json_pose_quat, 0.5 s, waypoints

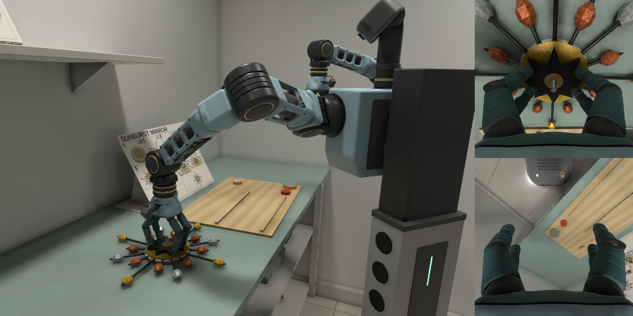R 322 40 334, 0 0 -100, 0 100 0, 112, tips 19 -66 131, 19 66 131, -19 66 131, -19 -66 131. L 128 613 34, 0 0 -100, 69 72 0, 59, tips 18 37 131, 19 -37 131, -19 -37 131, -19 37 131. Base. Camera -693 732 464, 91 -35 -24, -36 -93 1
{"right": {"position": [0.322, 0.040, 0.334], "rotation": [0.001, 0.000, -1.000, 0.001], "gripper": 0.112, "thumb": [0.019, -0.066, 0.131], "index": [0.019, 0.066, 0.131], "middle": [-0.019, 0.066, 0.131], "ring": [-0.019, -0.066, 0.131]}, "left": {"position": [0.128, 0.613, 0.034], "rotation": [0.002, 0.371, 0.929, -0.001], "gripper": 0.059, "thumb": [0.018, 0.037, 0.131], "index": [0.019, -0.037, 0.131], "middle": [-0.019, -0.037, 0.131], "ring": [-0.019, 0.037, 0.131]}, "base": [0.000, 0.000, 0.000]}

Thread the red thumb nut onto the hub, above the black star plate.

{"right": {"rotation": [0.001, 0.000, -1.000, 0.000]}, "left": {"gripper": 0.072, "thumb": [0.018, 0.045, 0.131], "index": [0.019, -0.044, 0.131], "middle": [-0.019, -0.044, 0.131], "ring": [-0.019, 0.045, 0.131]}}
